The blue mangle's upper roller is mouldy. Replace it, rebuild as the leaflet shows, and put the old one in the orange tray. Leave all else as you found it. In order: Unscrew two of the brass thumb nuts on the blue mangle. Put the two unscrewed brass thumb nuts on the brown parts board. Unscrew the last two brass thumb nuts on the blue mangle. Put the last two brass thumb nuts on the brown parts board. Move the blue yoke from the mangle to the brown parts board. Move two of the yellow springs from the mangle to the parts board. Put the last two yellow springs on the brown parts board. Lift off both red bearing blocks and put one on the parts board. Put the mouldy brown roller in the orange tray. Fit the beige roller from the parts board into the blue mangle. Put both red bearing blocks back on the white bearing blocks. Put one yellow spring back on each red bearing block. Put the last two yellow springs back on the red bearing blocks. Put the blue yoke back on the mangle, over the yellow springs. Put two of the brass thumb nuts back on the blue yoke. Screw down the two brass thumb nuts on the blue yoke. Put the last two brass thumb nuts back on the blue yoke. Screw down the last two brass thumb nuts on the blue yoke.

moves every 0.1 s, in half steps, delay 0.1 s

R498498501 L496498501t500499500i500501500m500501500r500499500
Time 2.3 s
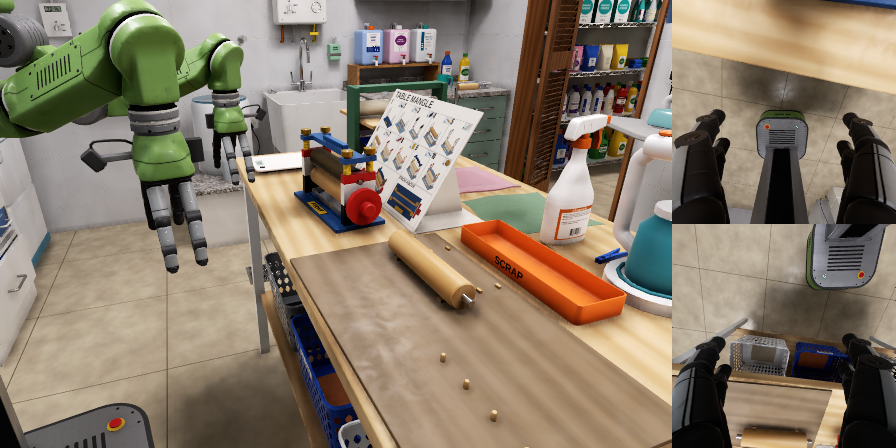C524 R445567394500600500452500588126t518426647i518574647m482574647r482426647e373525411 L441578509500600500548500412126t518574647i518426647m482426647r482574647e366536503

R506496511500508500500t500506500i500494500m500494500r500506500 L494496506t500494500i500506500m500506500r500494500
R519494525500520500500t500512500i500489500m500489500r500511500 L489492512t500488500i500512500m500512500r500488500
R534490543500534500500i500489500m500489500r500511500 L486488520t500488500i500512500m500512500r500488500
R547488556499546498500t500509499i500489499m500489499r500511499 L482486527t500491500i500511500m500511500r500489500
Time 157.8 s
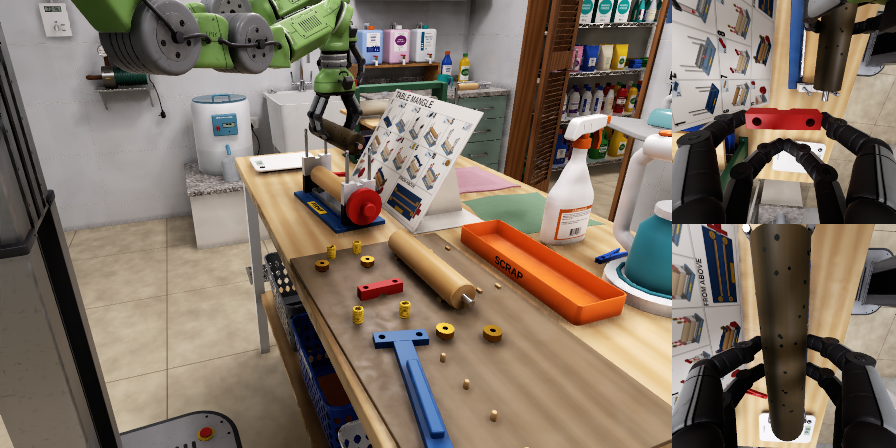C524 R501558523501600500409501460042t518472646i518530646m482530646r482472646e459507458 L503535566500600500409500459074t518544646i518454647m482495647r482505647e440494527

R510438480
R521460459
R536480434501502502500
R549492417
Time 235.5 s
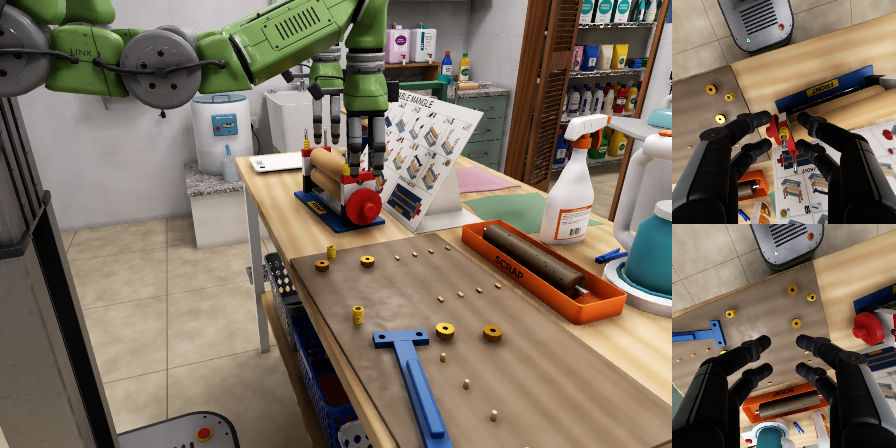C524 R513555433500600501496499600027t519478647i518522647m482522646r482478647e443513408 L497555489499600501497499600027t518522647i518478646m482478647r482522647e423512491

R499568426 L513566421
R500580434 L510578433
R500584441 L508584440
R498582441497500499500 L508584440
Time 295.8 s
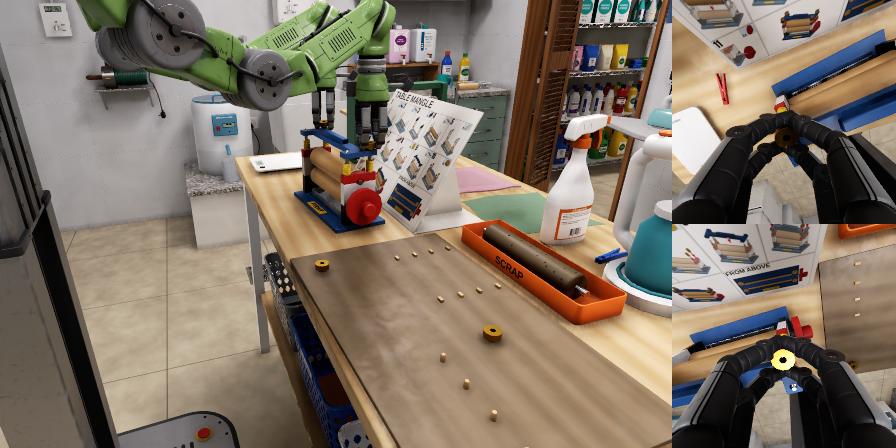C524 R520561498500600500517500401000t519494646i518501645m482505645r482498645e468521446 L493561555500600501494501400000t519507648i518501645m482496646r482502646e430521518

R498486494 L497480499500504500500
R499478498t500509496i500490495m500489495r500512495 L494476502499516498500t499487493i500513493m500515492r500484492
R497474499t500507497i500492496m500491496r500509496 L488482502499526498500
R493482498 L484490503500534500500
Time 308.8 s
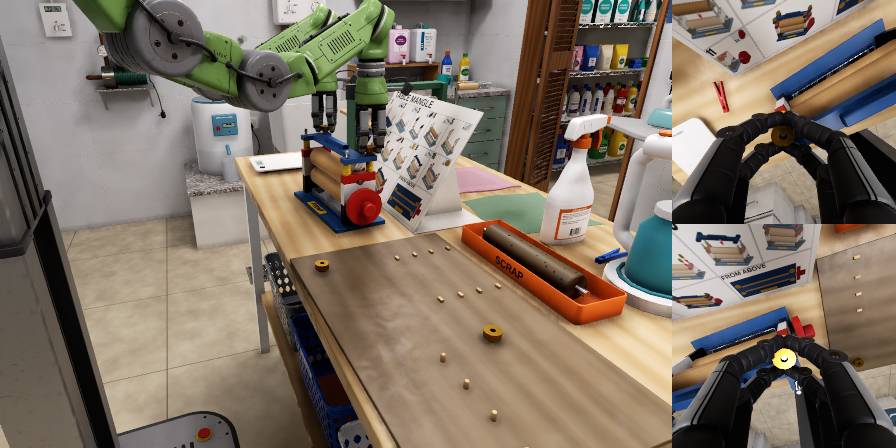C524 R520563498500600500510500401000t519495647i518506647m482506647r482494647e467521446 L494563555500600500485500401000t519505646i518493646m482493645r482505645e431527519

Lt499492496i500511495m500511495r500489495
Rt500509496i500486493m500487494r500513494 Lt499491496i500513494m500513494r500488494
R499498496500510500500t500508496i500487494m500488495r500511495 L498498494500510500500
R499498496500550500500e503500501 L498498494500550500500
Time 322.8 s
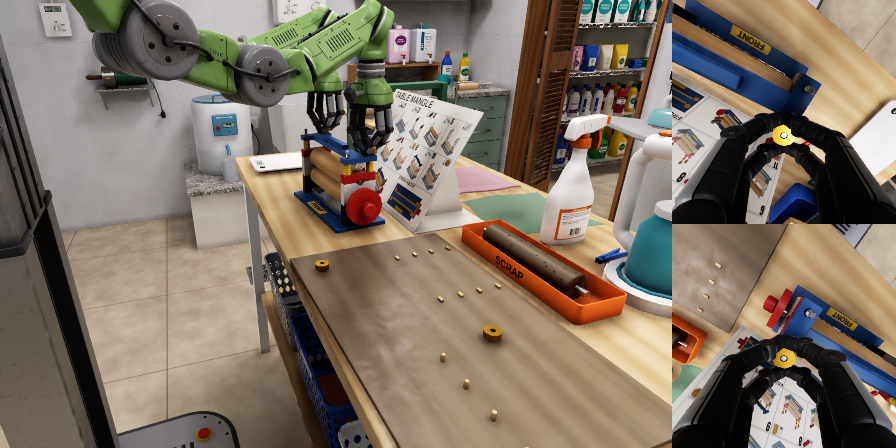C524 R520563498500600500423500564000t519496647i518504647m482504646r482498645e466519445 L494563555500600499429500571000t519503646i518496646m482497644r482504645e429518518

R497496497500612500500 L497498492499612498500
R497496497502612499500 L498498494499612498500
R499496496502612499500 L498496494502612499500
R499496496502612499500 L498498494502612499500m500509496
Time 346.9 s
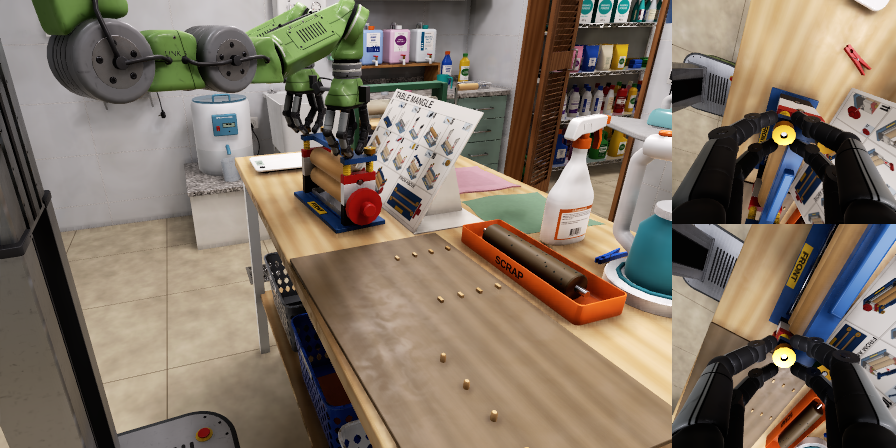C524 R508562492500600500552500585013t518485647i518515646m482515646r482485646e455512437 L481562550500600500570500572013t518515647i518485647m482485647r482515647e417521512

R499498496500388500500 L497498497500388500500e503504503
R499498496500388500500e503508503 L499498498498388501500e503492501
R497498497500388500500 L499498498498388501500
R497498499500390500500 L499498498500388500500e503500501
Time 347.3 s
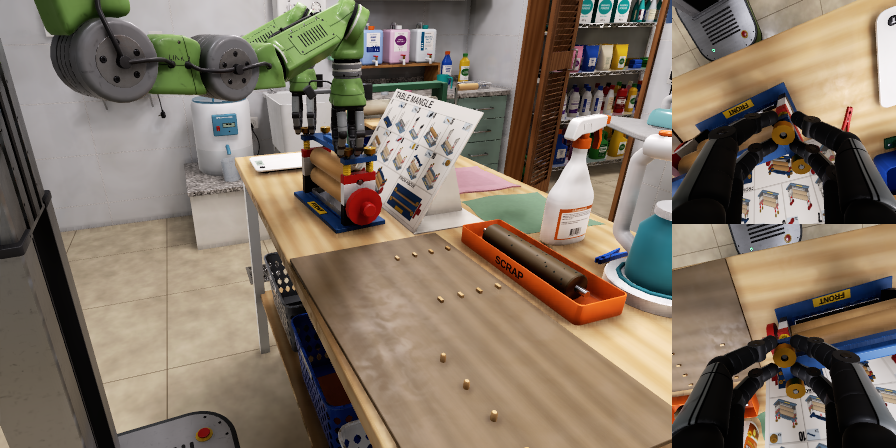C524 R508562492500600500472500596013t518485647i518515646m482515646r482485646e456515437 L481562550500600500494500600013t518515647i518485647m482485647r482515647e417522512

R499500498500390500500 L499500498500388500500
R499500498500390500500 L497500497500390500500e503498501
R499498498500388500500e503506503 L497498499500388500500e503494501
R497496497500390500500 L499498496498388501500
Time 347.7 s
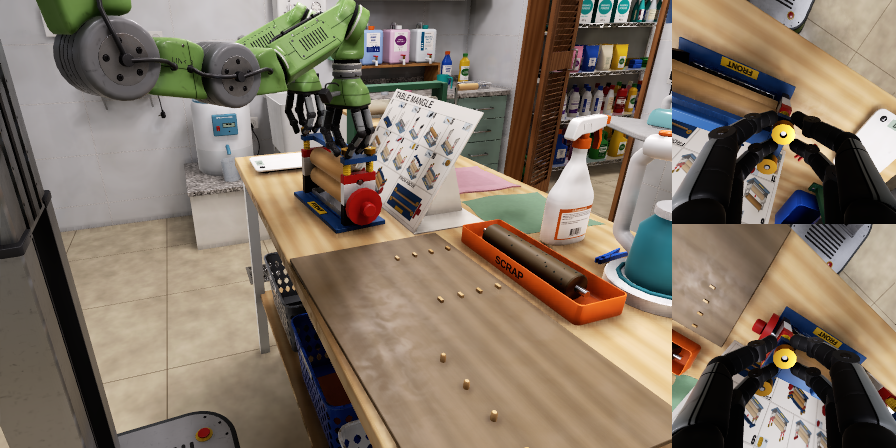C524 R508562492500600500410500544013t518485647i518515646m482515646r482485646e456518437 L481563550500600500422500562013t518515647i518485647m482485647r482515647e418523512

R497498497499390498500 L499498496498388501500e505500502
R499500498499390498500e501510504 L497498499500388500500e503496501
R499500498500388500500 L497498499500388500500e500498500
R499498496500388500500 L499498496500388500500
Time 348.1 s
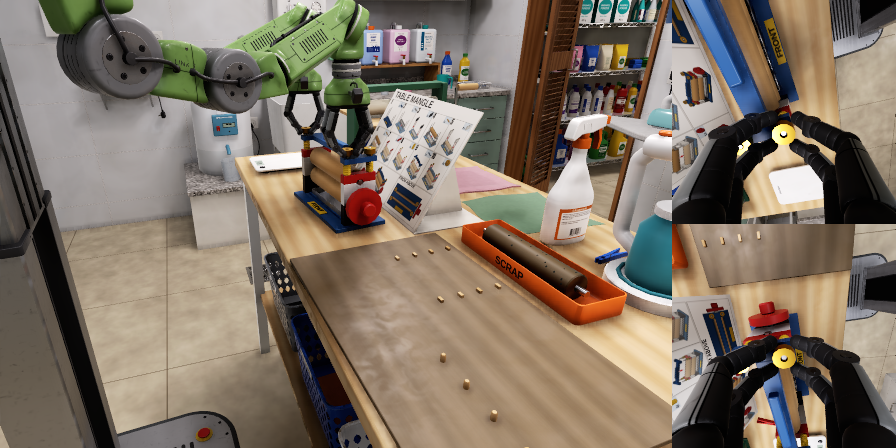C524 R508562492501600500407501464013t518485647i518515646m482515646r482485646e456520438 L481562550500600500401500483013t518515647i518485647m482485647r482515647e418522512

R499498496500390500500 L499498496500388500500e502500499
R497498499498390501500t500502500i500498500m500498500r500502500 L499496498500388500500t500497500i500502500m500502500r500498500
R497498497498390501500t500505500i500495500m500496500r500505500 L497498499498388501500t500495500i500505500m500505500r500495500
R497498497500394500500m500496500 L497498499500394500500t500495500r500495500
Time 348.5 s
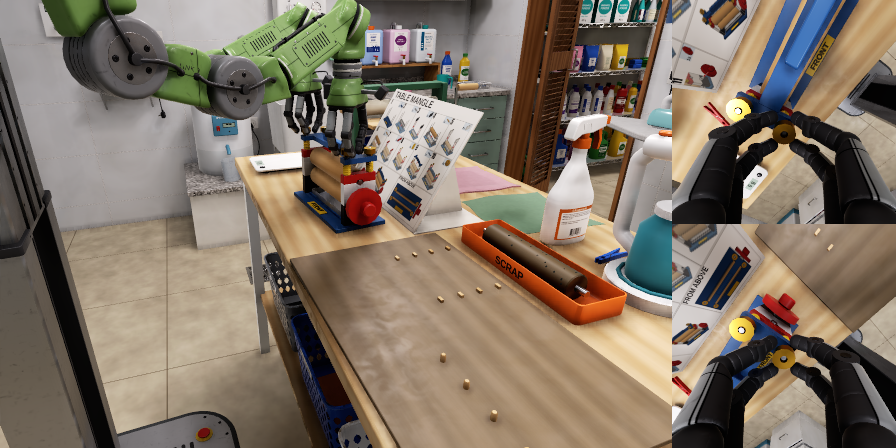C524 R508562492500600500464500407013t518486647i518514646m482515646r482485646e457523439 L481562550500600500446500416013t518515647i518486647m482486647r482514647e418523512

R499498498502430499500t500505500i500495500m500496500r500505500 L497500499500430500500t500495500i500505500m500505500r500495500
Rt500505500i500495500m500496500r500505500 L499498496500474500500t500494500i500505500m500505500r500495500
R499498496500496500500t500505500i500495500m500496500r500505500 Lt500494500i500505500m500505500r500495500
Rt500504500i500495500m500495500r500505500 Lt500498499i500501499m500501499r500499499
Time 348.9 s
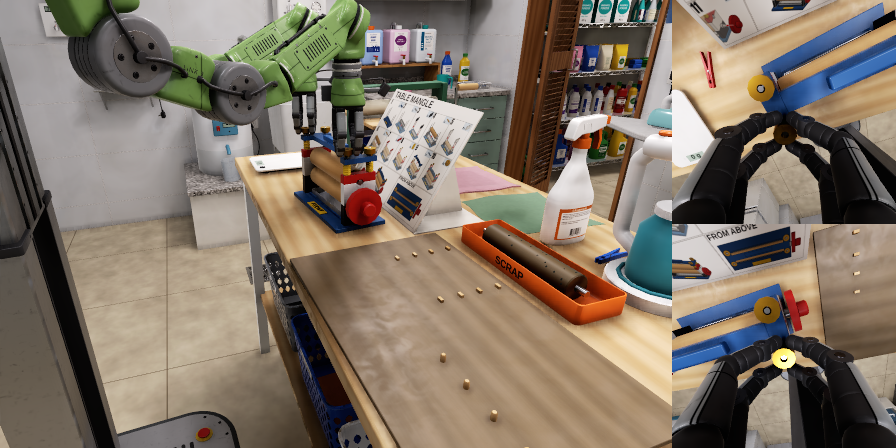C524 R508562493500600500515500401001t518492647i518509647m482510646r482491647e457525439 L481562550501600500496500400001t518509647i518491647m482491647r482509647e418526513

R497498497500506500500m500495500 L497498499500506500500t500496497i500505497m500505497r500495497
R499498496500542500500t500503499i500496498m500497499r500504498 L497498499500542500500t500493496i500510495m500510495r500490495
R499500496500584500500t500508496i500490495m500492496r500510495 L497498499502584499500t500492497
R499500496500606500500t500512495i500485493m500487493r500515493 L497498497502606499500t500492497i500511496m500510496r500489496
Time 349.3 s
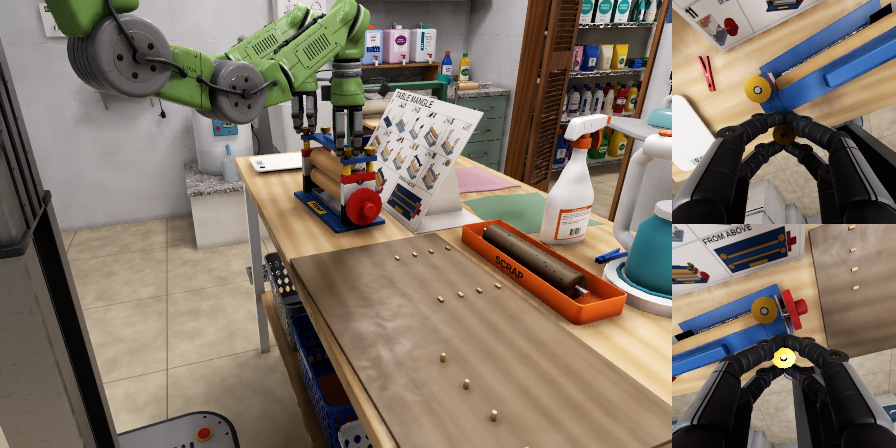C524 R508562492500600500503500400000t518493647i518507647m482507647r482493647e457524439 L481562550500600499483499401000t519506646i518493646m482494646r482507646e418525513

R497498497502610499500t500513494i500483492m500485492r500516492 L497498497502612499500t500493497i500510496m500511495r500488495
R499498496501612497500i500484492m500485493 L497498499500614500500i500512495m500513495r500486494e497474499
R499498496500612500500 L497498499500612500500t499493497i500513494m500514494r500485494
R499498498500612500500 L497498499500612500500r500485493
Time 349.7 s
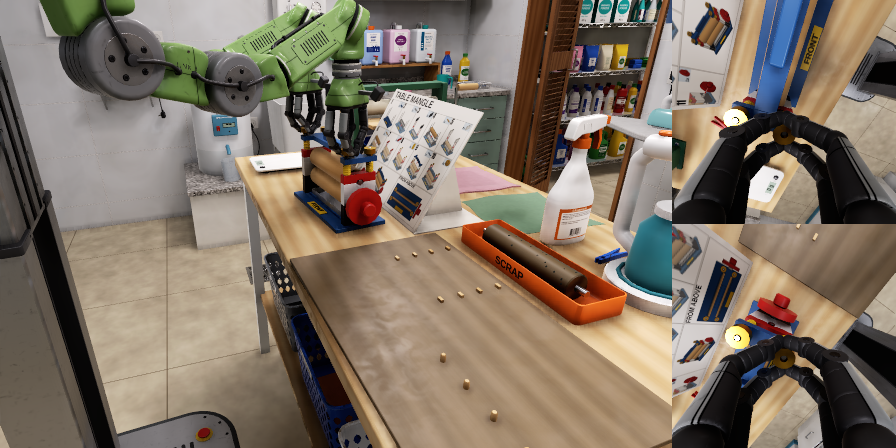C524 R507562492501600500430500429000t519495647i518506647m482507646r482495646e456521438 L481562550500600500417500445000t519502645i518495646m482495646r482506646e417521512

R499498498500610500500 L497498499502612499500t499493496i500514493m500514493
R499498496500610500500 L497498499502612499500
R499498496502610499500e499488498 L497500499500612500500t500493496
R499498498502612499500 L497500499500612500500m500515493r500485493e497474499
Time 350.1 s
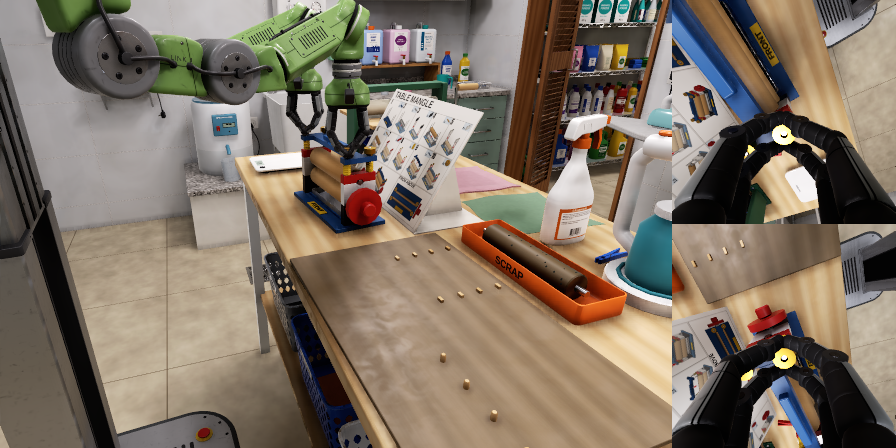C524 R508563492500600500400500504000t519495647i518506647m482507646r482495646e456516437 L481562550500600500403500524000t519502645i518495646m482495646r482506646e416517511

R499498496500612500500 L497498499499612498500
R497498497500612500500 L497498499499612498500
R499498498500610500500 L497498499502612499500
R499498498502610499500 L497498499502612499500
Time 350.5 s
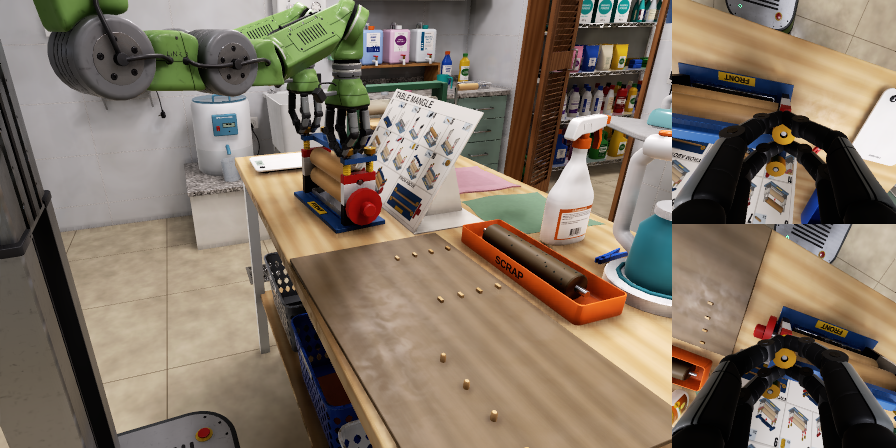C524 R507563492500600500436501577000t519495647i518506647m482507646r482496646e455513437 L481562550500600499453501588000t519502645i518494646m482495646r482506646e416513511

R499498496502610499500 L497498499502612499500e503494501
R499498498500610500500 L497500499502612499500e503502501
R499498498500612500500 L497500497500612500500e503504501
R499498498502612499500 L497498497500612500500
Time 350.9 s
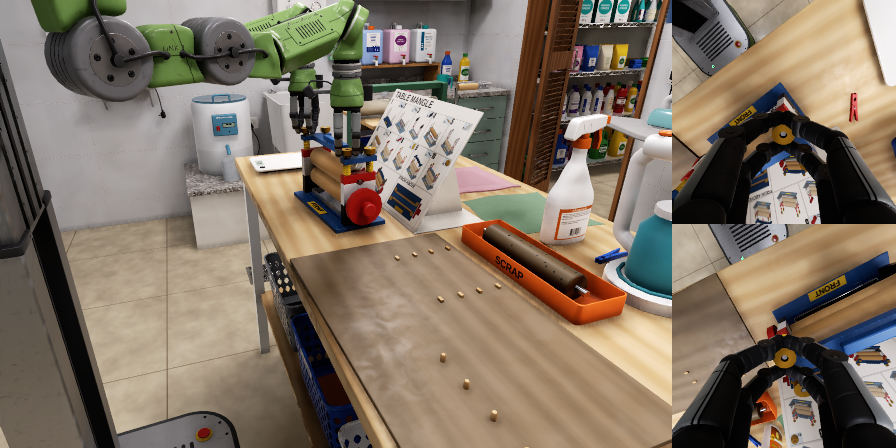C524 R508563492500600500512500599000t519495647i518506647m482507646r482496646e455508436 L481562550500600500534500594000t519503645i518493647m482495646r482506647e415511511

R499498496502612499500 L497498499499612498500e501502502
R499498496500612500500 L497498499499612498500
R499498498500610500500e503498503 L497498499502612499500r500484492e503504501
R499498498500610500500 L497498499502612499500
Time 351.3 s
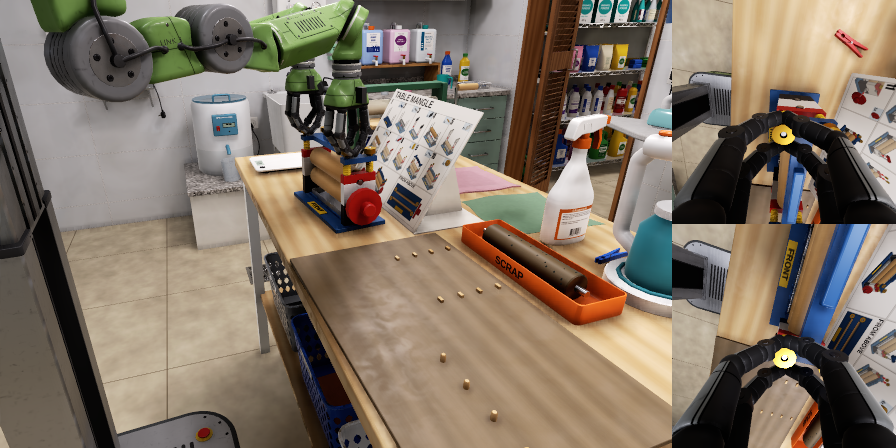C524 R507563492500600500582500557000t519495647i518506647m482507646r482496646e455504436 L481562550500600499593500538000t519503645i518493647m482495646r482506647e415510511

R499498496502612499500e503504501 L497498499502612499500e503502501
R499498498501612497500 L497498499500612500500e503504501
R499498496500610500500t500509496i500487494m500488495r500511495e501502502 L497498499500612500500t499491496m500514493
R499498496500610500500t500503498i500495498m500496498r500504498e503502503 L497498499499612498500t499495497i500512494m500509495r500489494
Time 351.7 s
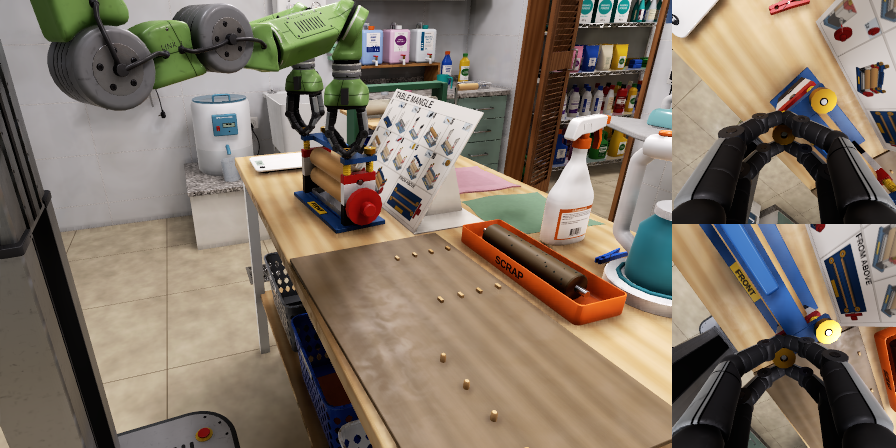C524 R507563493501600500598500479000t519495647i518506647m482507646r482496646e454504436 L481562550500600500590500456000t519504645i518493647m482495646r482506647e415511511

R499498496500602500500t500498499i500502500m500503500r500497500e503502501 L497498499501602497500t499504500i500502498m500499499r500499498
R499498496500528500500t499493499i500508500m500508500r500492500 L497498499502528499500t500510501i500494500m500491501r500507500
R497500499500442500500t499492499i500509500m500508500r500491500 L497498499500442500500t500510501i500492500m500490501r500508500
R497498499500398500500i500509500m500505500r500491500 L499498498500398500500t500508501
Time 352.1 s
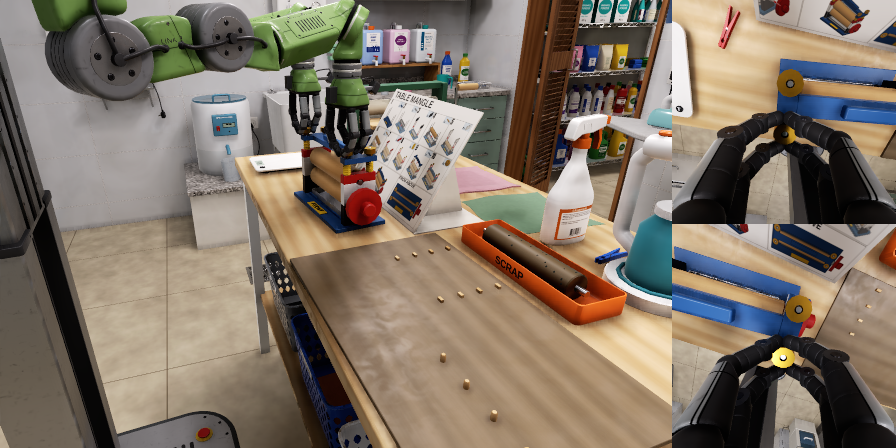C524 R508562492500600500570500429000t519491647i518507646m482509646r482493646e455504436 L481563550500600500551500414000t519507646i518492646m482493646r482508646e415507510

R499498498500388500500i500505500r500495500 L499500496500388500500i500496500m500496500
R499500496500388500500i500502500 L499498496500388500500t500501500
R497500497500388500500 L497498497498388501500
R497498497500386500500i500499500 L497498499498388501500
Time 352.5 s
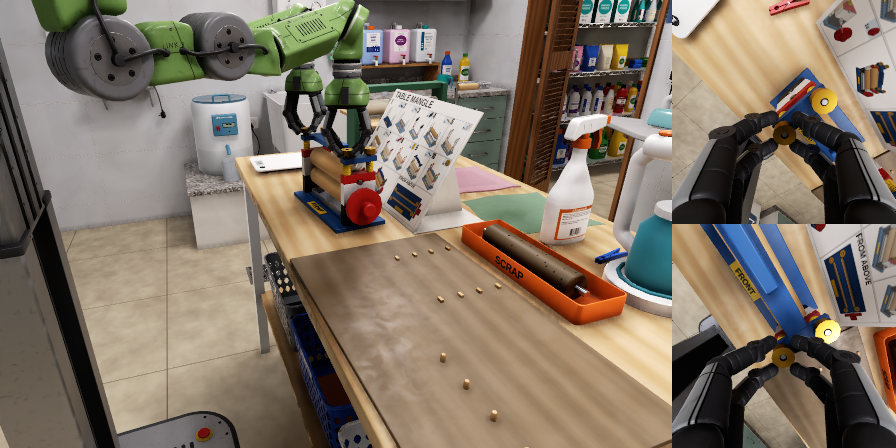C524 R508562492500600500600500500014t518485646i518515646m482514646r482485646e455508436 L481563550500600500597500476013t519515647i518486647m482486647r482515646e415512511

R499498498500388500500 L499498498500388500500
R499498498500388500500r500501500 L499498498501388502500
R499498498500388500500 L499500496499388503500
R499500498498388501500 L499500496500388500500
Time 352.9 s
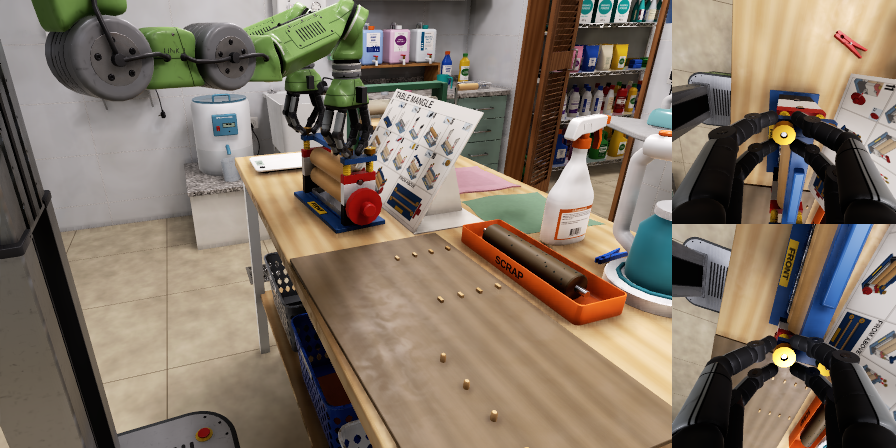C524 R508562492501600500567500574013t518485646i518515646m482514646r482485646e455511436 L481562550500600500583500556013t519515647i518486646m482485647r482515646e416516511

R499500496498388501500 L499498496500388500500
R497498499500388500500 L497498497500388500500
R497498499500388500500 L497498499498388501500
R497498497500388500500 L499498498498388501500
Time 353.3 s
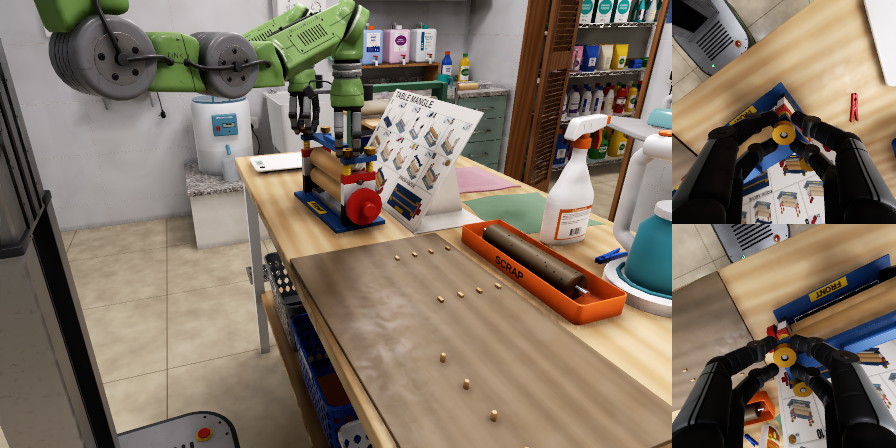C524 R508563492501600500489500599013t518485646i518514646m482514646r482486646e455514437 L481563550500600500513500599013t519515647i518486646m482485647r482515646e417521512

R499498496500388500500 L499498498500388500500e505504502
R499500498498388501500 L499498498501388502500
R499500498498388501500 L497500497498390501500e503496501
R497498499500388500500 L499498498500388500500e500492500
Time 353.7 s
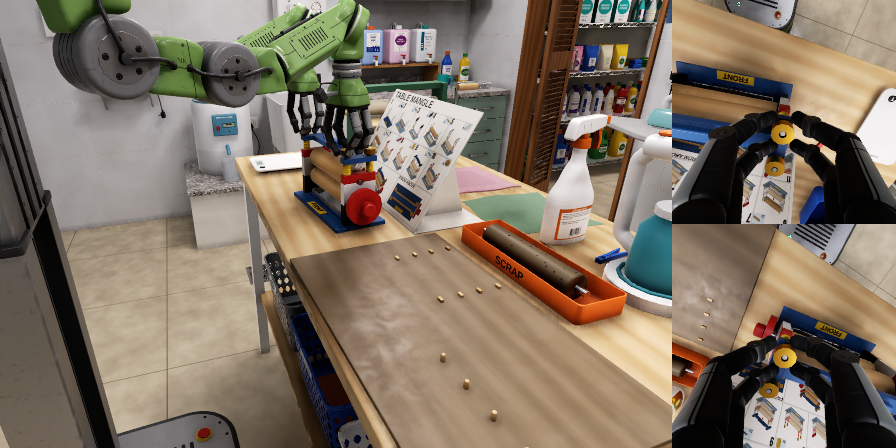C524 R508563492500600500419500558013t518485646i518514646m482514646r482486646e456518437 L481563550500600500435500576013t519515647i518486646m482485647r482515646e418523512

R497498497500388500500 L497498497500388500500
R497498497500388500500 L497496497500388500500e502498499
R499498498500388500500 L499496498500388500500
R499500496500388500500 L499500498498388501500e503496501
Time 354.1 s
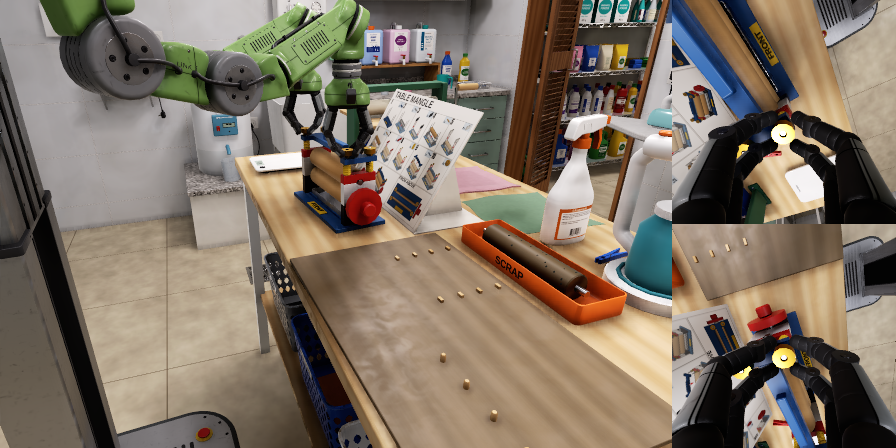C524 R507562492500600500402500479013t518485646i518514646m482514646r482486646e457521438 L481562550500600500400500504013t519515647i518486646m482485647r482515646e417523512

R499498498500388500500e502500499 L499500498498388501500
R497498499500388500500 L497498497500388500500e502500499
R497498497500388500500t500501500i500498500m500499500r500501500e503502501 L499496496500386500500t500498500i500502500m500502500r500498500e500498500
R497500497500388500500t500504500i500495500m500496500r500504500 L499498496500388500500t500495500i500505500m500505500r500495500
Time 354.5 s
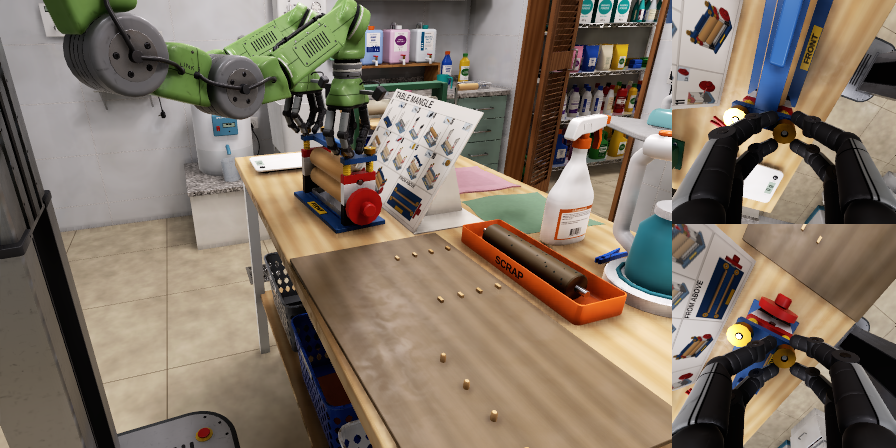C524 R508562493500600500451500413013t518485646i518514646m482514646r482486646e457523439 L481562550500600500431500428013t519515647i518486646m482485647r482515646e418522512

R499496496500394500500 L499496498500394500500
R499498498500430500500t500504500i500495500m500496500r500504500e503504503 L497500499500430500500t500495500i500505500m500505500r500495500e508522506
Rt500504500i500495500m500496500r500504500 L497498499500472500500t500495500i500505500m500505500r500495500
R499500496500496500500t500504500i500495500m500496500r500504500 Lt500495500i500505500m500505500r500495500
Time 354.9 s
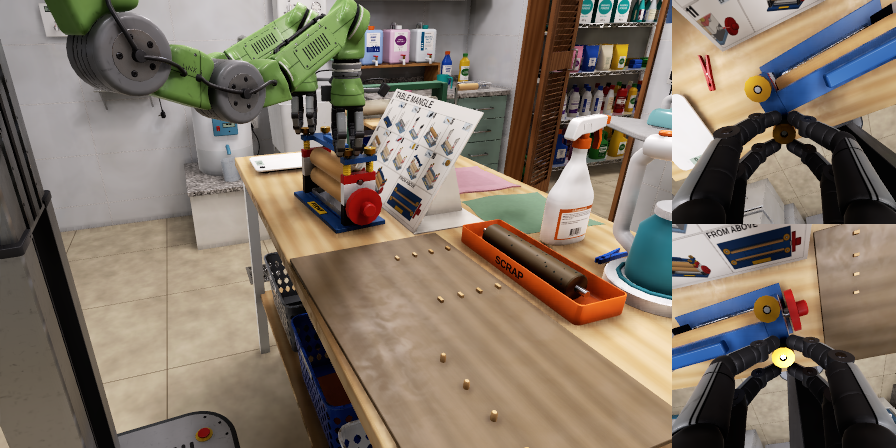C524 R508562492500600500519500402005t518489646i518510646m482511646r482489646e457524439 L481563550500600500494500400004t519510647i518490647m482490647r482511647e418525513

Rt500504500i500495500m500496500r500504500 L499498496t500495500i500505500m500505500r500495500
Rt500504500i500497500m500495500r500505500 Lt500497498i500504498m500504498r500496498
Rt500501500i500497499m500498499r500502499 Lt500493497i500510496m500510496r500490496
Rt500505498i500492496m500493497r500508497 Lt500491496i500513494m500513494r500488494
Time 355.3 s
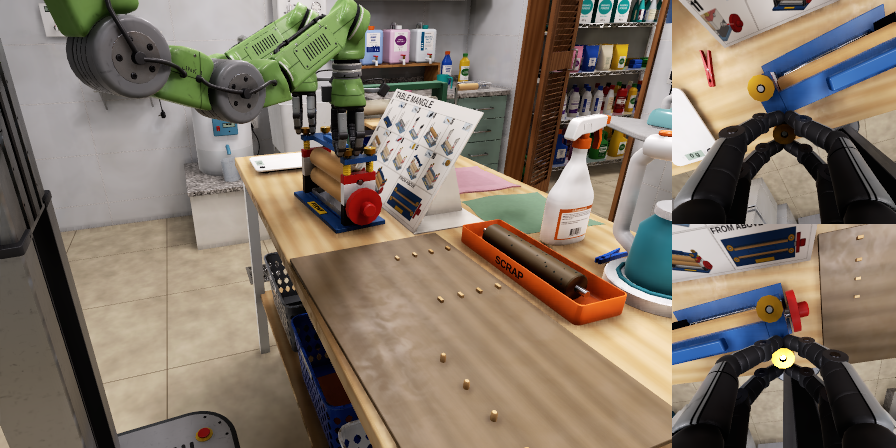C524 R508563492500600500521500402000t518492647i518506647m482507647r482492647e457524439 L481563550500600500497500400000t519507647i518493647m482494647r482507647e418526513

Rt500508496i500487494m500488494r500512494
R498498494m500489495r500512495
Lm500511495
R499498496
Rt500506497i500490495m500489495r500513494
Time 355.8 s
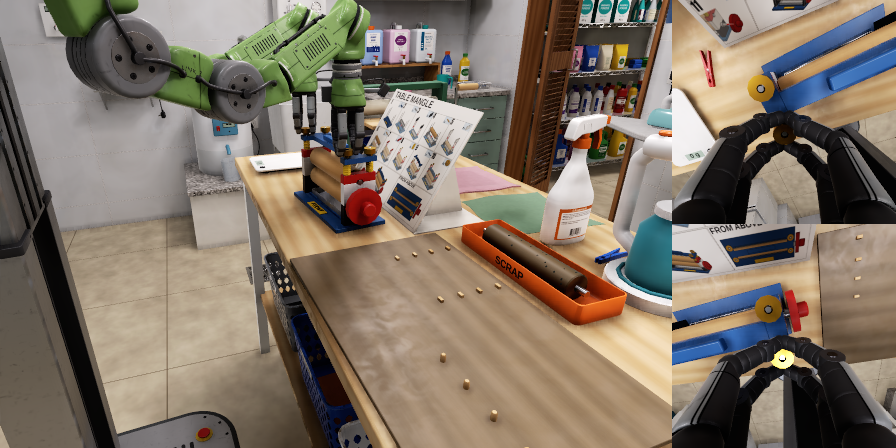C524 R508563492500600500521500402000t518495645i518502645m482505646r482493646e457524439 L481563550500600500497500400000t519506647i518494647m482495646r482506646e418526513

Rt500505498i500491496m500490496r500511495
R499498496500520500500 L497498499500520500500r500489495
R499498496502564499500t500506498 L497498499502564499500
R499498496502598499500i500492496 L497498497502600499500m500509496r500490496
R499498496500612500500t500508496i500491495m500491495r500510495e500490500 L499498496500610500500
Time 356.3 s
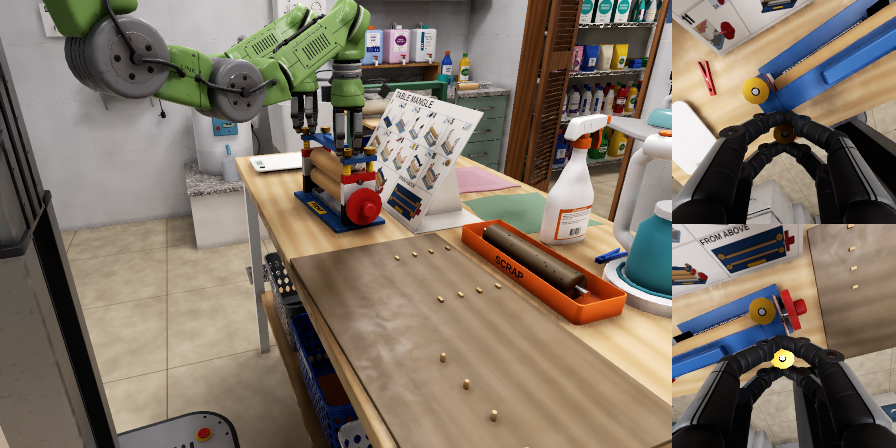C524 R507563492500600500500500400000t519494646i518501645m482503645r482495646e457523438 L481563550500600500476500403000t519504646i518496646m482497646r482505646e418525512

R499498498500614500500t499510495i500490494m500489494r500512494 L497498497500612500500t499494497i500512495m500511495r500488495
R501498497500612500500t499511495i500488494m500487494r500513494 L497498499502614499500t499493496i500514493m500512493r500487493
R501498496500614500500 L497498499502614499500t499492496i500515492m500513493r500486493
R501498496499614498500 L497498499500612500500
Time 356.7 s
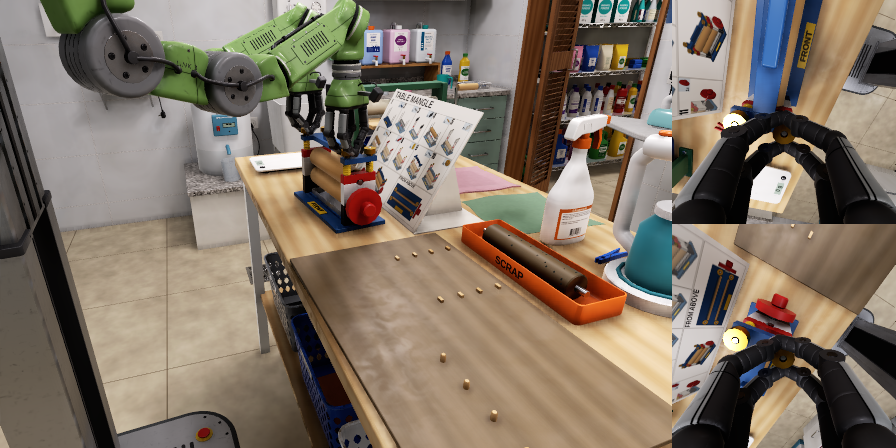C524 R507563492500600500427500432000t519494646i518501645m482504645r482497645e456521438 L481563550500600500412500453000t519502645i518496647m482497646r482504646e417521512

R501498496499614498500 L497498499500612500500
R500498494502614499500r500512494 L497498499502612499500e497476499
R500498494502612499500i500486493m500485492 L497498499502612499500
R500498494500612500500 L497498499500612500500
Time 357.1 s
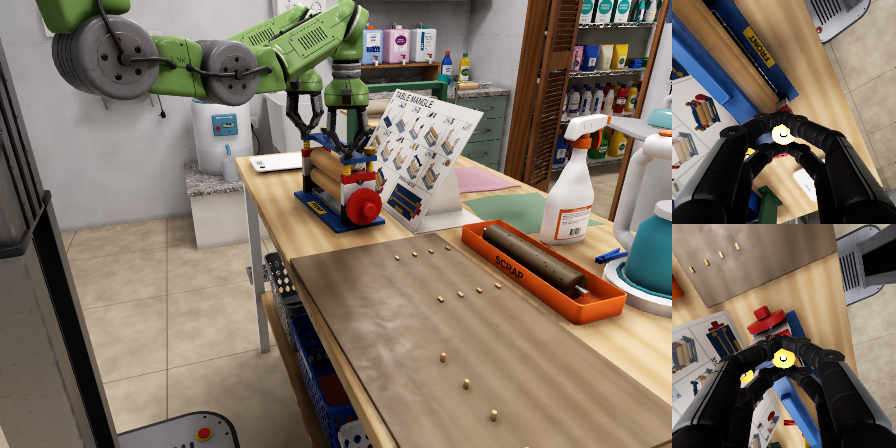C524 R507563493500600500400500510000t519494647i518501646m482504647r482497645e455517437 L481563550500600500406500534000t519501645i518495646m482497645r482504646e416517511

R500498494500614500500 L497498499500612500500
R500498494500614500500e502486499 L497498499502612499500
R500498494500614500500 L497498497501612497500
R500498494500614500500i500488493 L497498497500612500500
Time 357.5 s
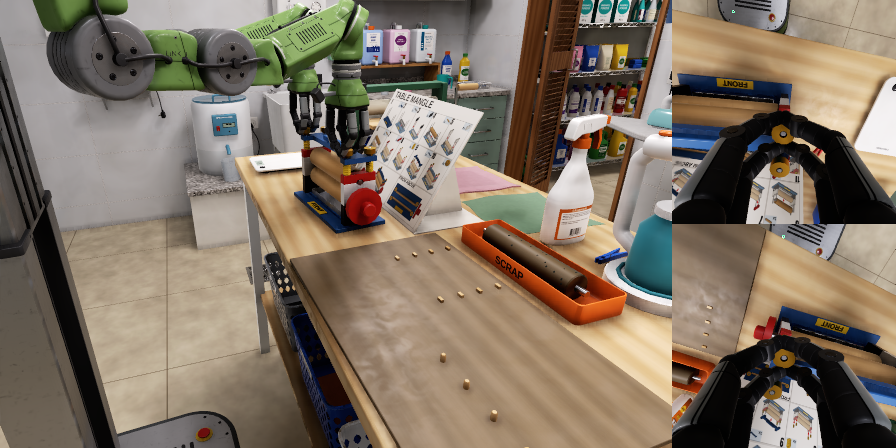C524 R507563493500600500440500580000t519495646i518501646m482505647r482498645e455513436 L481563550500600500462500593000t519501645i518494647m482497645r482504646e416513511

R500498494500614500500i500486493r500512494 L497498499502612499500e503492501
R500498494500614500500i500488493m500484492 L497498499502612499500
R500498494500614500500i500486493 L497498497502612499500e503504501
R500498494500612500500i500488493 L497498499500612500500
